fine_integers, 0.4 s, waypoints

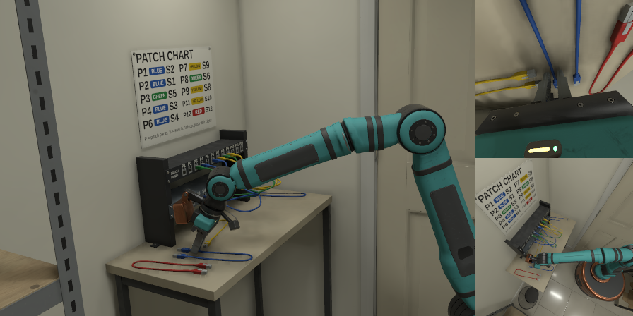R 763 408 15, 39 15 -91, -36 93 0, 14. Camera -175 1374 599, 60 -76 -23, -79 -61 -6
76264,40752,1512,-4921,26667,1105,1363

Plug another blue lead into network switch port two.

76764,40916,4047,-4742,25075,1453,2684
